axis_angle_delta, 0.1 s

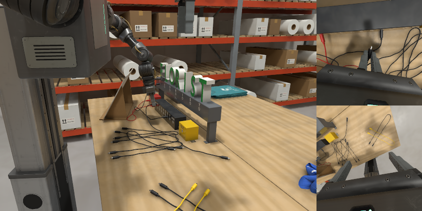R 379 -76 534, 0 0 -100, 0 -100 0, 110. L 307 544 117, 18 6 -98, -2 -100 -7, 11. Base. Camera 270 -728 530, 5 95 -32, 100 -5 -1

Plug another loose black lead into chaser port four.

right position: 0.0 0.0 0.0
left position: 0.7 3.3 0.1; rotation: -0.22 -0.22 0.95 13.7; gripper: 0.0
base: 0.0 0.0 0.0
